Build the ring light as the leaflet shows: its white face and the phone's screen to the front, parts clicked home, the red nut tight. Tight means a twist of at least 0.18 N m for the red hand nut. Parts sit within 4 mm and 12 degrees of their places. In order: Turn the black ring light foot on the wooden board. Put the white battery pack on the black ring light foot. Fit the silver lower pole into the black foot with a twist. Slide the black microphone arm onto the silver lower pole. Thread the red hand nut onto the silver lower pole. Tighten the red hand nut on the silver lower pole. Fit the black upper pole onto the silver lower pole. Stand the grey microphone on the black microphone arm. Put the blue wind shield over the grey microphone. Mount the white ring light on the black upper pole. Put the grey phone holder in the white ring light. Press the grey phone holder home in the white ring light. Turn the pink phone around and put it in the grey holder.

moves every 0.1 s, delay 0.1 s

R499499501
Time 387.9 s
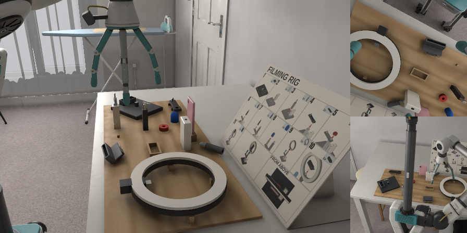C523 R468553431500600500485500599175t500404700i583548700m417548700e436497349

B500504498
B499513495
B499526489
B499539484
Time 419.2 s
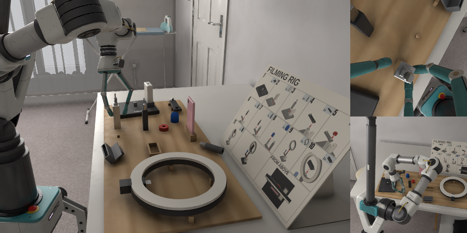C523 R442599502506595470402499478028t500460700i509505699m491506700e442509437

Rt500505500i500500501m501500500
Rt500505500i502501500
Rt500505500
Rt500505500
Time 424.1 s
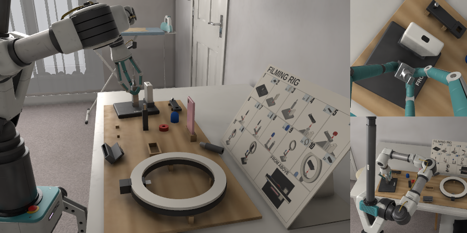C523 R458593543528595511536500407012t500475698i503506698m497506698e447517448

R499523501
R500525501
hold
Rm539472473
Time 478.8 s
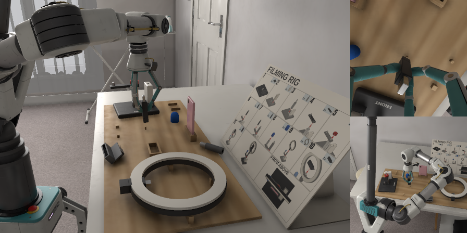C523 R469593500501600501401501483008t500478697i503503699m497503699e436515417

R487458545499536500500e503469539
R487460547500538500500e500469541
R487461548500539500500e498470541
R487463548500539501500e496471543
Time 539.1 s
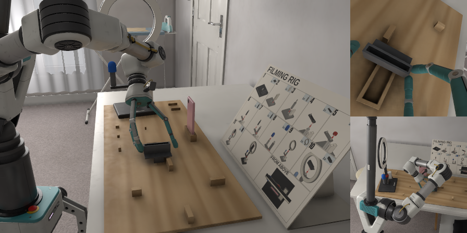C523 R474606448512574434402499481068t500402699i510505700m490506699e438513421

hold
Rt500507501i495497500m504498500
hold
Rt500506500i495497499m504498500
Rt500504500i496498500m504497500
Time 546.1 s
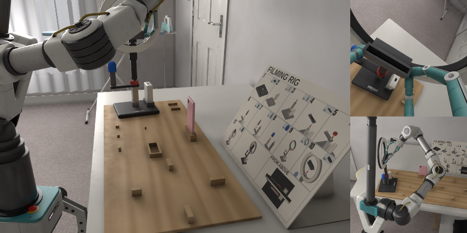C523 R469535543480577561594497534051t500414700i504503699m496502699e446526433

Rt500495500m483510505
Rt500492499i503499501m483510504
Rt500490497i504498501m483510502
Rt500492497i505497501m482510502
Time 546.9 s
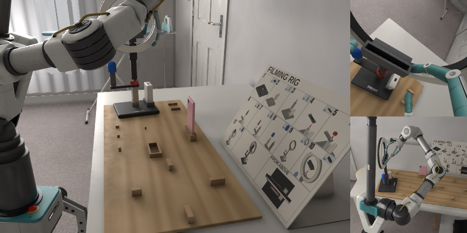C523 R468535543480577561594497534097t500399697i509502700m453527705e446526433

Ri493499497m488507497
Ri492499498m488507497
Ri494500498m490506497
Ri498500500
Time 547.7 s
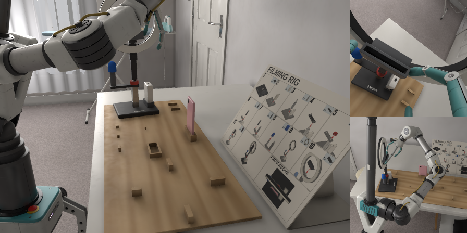C523 R469535543480577561594497534111t500398697i505503700m432539700e446526433

R495483503496484487500i499501499
R485480503494477481500i498501499
R474486504494475479500
R466496505494476481500t500499500e496483507
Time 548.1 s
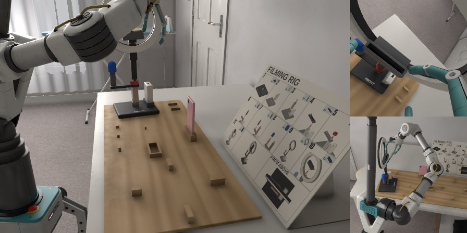C523 R468531544481581556587487548112t500398697i506503700m432539700e446521438

R467508504495481486500
R477517503497487492500
R487520502498493496500
R495518501
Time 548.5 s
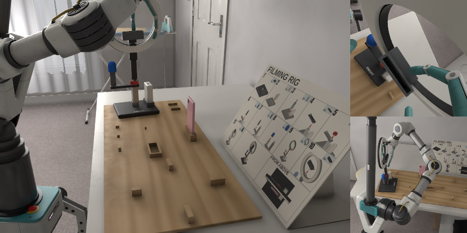C523 R458532544484587547569476568113t500397697i506504700m432539700e445517439

R497513501
R498509501
R499510501i498497500
R500512500i495493499
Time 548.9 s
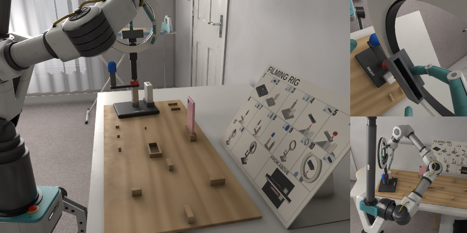C523 R457537544484587546567475570115t500397697i508506700m432539700e446520438

R500514500i492490498
R501517499i495493499
R501519499i494493499
R501521499
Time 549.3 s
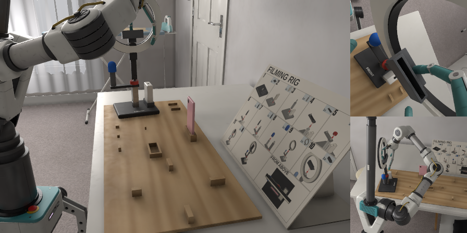C523 R457538543484586548567474569117t500397697i511508700m432539700e446521437

R500520501
hold
R500514504i493493500
R499505505
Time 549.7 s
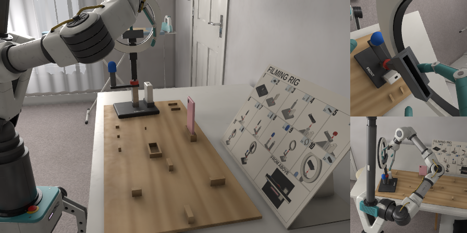C523 R458539542484586549567473569122t500397697i516512700m432539700e446523435

R499497506
R498490507
R498488505
R498490503i496496499
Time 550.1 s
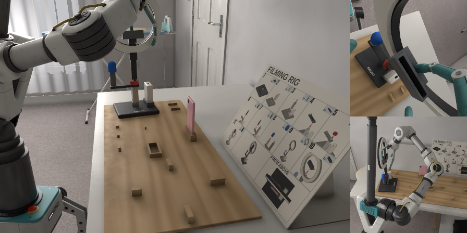C523 R458538543483587547567475570118t500397697i512508701m432539700e446521437

Ri498498499
hold
hold
hold
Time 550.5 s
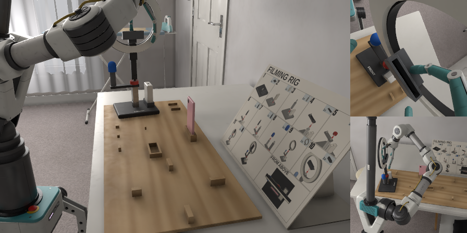C523 R458535543484588546567476570114t500397697i508504699m432539700e446519439

R499502502
R499505503
R499509503
R499512502
R499512500
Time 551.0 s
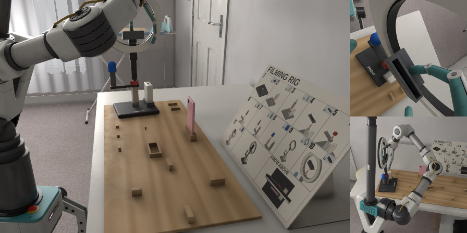C523 R458537544484588546567476570114t500397697i508504699m432539700e446520438

R500514499i498498500
R501516499i496496500
R501517499
R501519499i496497500
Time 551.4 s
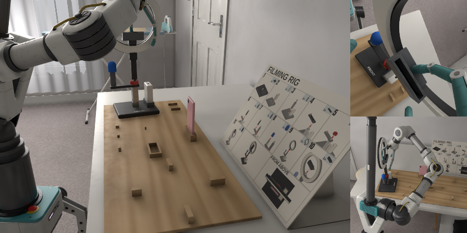C523 R458538543484587547567475569117t500397697i511507699m432539700e446522437

R501520500e501508495
R501520502
R500517503
R499508505
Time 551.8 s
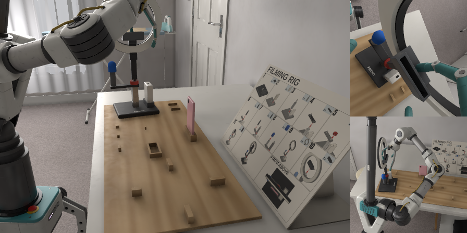C523 R458540541484586549567474569122t500397697i517511699m432539700e446523435

R499499506i494495501
R498492507
R497486507
R497487505
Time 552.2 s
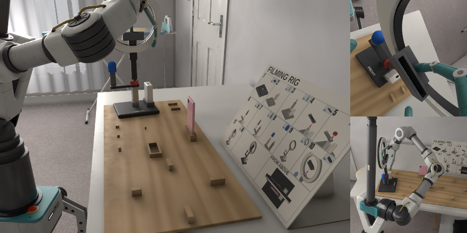C523 R458539542483587547567475569119t500397697i514508699m432539700e446522437

hold
hold
R499498500
hold
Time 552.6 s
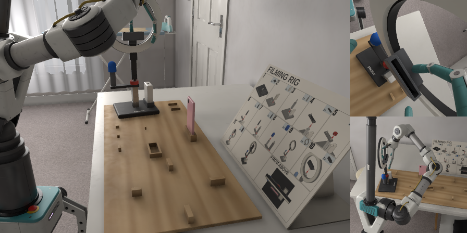C523 R458536543484588546567476570117t500397697i511506700m432539700e446519438

hold
R500494499
R501488497
R502482493
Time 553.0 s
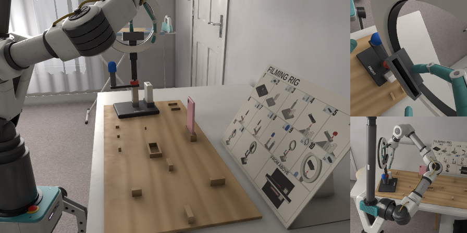C523 R458535543484588546567476570117t500397697i511506700m432539700e446519438

R503480488
R505482482
R507486477
R509490475
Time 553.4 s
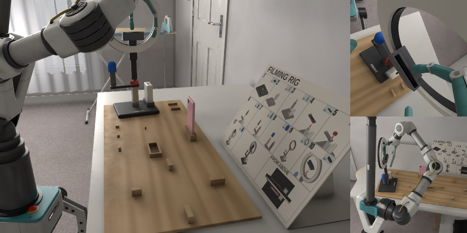C523 R459529539484588546567476570117t500397697i511506700m432539700e445516437

R509493474
R509494474e495499483
R511496474499501500500e496500485
R519503471495505501500e496499488
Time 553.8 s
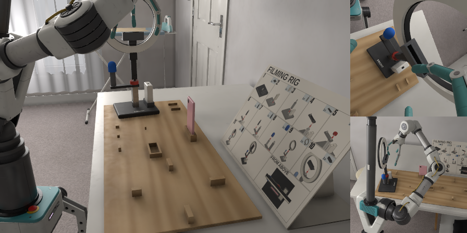C523 R462527530484587546567476570117t500397697i511506700m432539700e443516432

R528513468491509501500e497502490
R538524464488512502500e497501491
R544531463486515502500
R547535462484517501500
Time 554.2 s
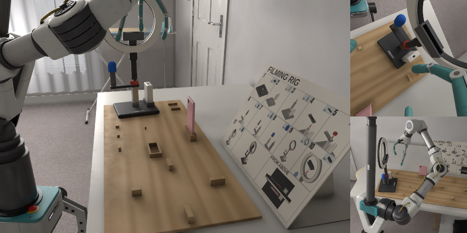C523 R471530519486590540573482566117t500397697i511506700m432539700e442516429

R547537463483518501500
R547538465484518500500
R547539466484518499500
R547540466484518498500
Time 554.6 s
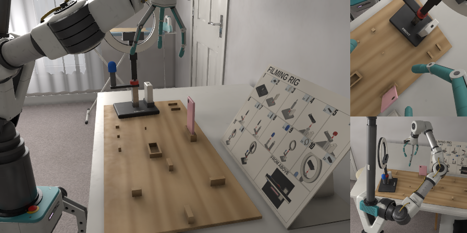C523 R487543506491596526585494552117t500397697i511506700m432539700e442516429

R546541466484518497500
R544543467485518497500
R542545470487517496500
R533543476489514496500
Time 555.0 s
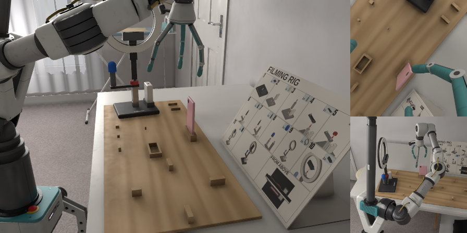C523 R504557493496599510594500534117t500397697i511506700m432539700e443517431

R522537484492509497500
R511524492496505498500
R504512497
hold
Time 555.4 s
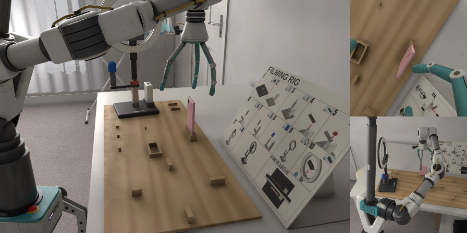C523 R513570485499600500598500522117t500397697i511506700m432539700e445521433

hold
hold
Rt500504500i497497499m515491502
Rt500514504i498498500m518490502
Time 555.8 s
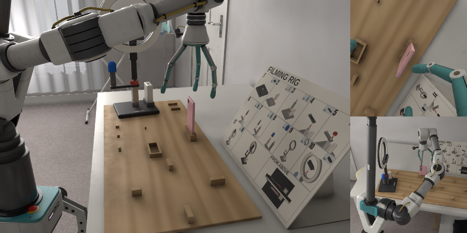C523 R514571485500600500598500521117t500397697i511506700m432539700e445522432

Rt500520506i499500500m518490502
Rt500520505m518490500
Rt500521504m517490499
Rt500521503m516491499
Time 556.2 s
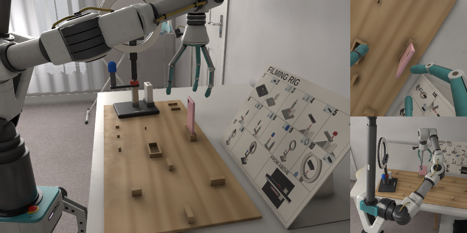C523 R514571485500600500598500521083t500419703i509505699m455526702e445522432

Rt500521502m513492500
Rt500521501m512493500
Rt500519500m512493500
Rt500514499m512493499
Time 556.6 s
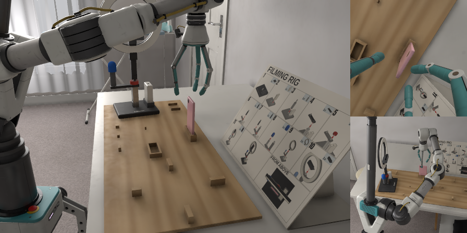C523 R514571485500600500598500521049t500448706i509505699m474515701e445522432

Rt500509498m512493499
Rt500507498
Rt500507497
Rt500507497
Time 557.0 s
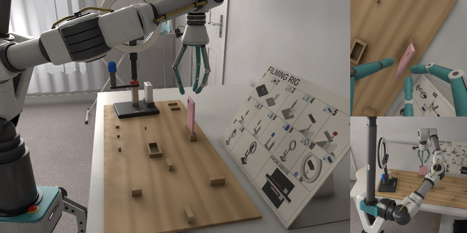C523 R514571485500600500598500521027t500464704i509505699m489506700e445522432

R498505501t500507497
R498515501499500500500t500506497
R498524501
R499529501
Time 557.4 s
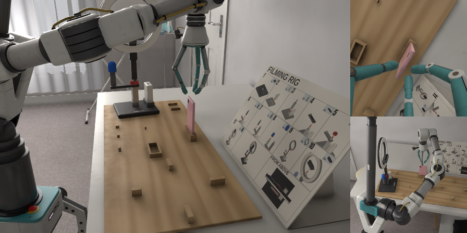C523 R513573485500600500598500521020t500474700i509505699m490506700e445523432

R498526500
R496520500
R496512500
hold
